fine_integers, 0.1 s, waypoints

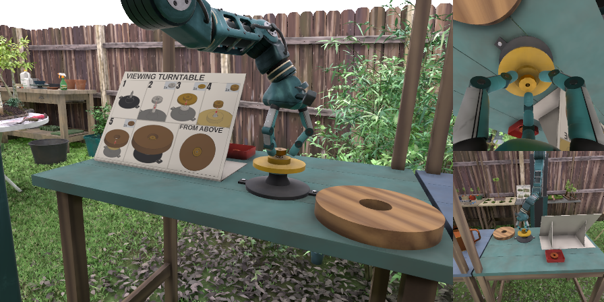R 479 -164 98, -2 5 -100, -25 97 5, 44, tips 0 -30 152, 26 15 152, -26 15 152. Base. Camera -187 -343 239, 88 41 -22, 43 -90 3
47850,-16446,9759,3961,-31001,-749,4386,0,-3049,15248,2600,1501,15215,-2614,1509,15191,0,0,0

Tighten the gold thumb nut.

47895,-16513,9739,11995,-28878,-658,4374,0,-2993,15159,2545,1481,15204,-2623,1510,15185,-59,0,4
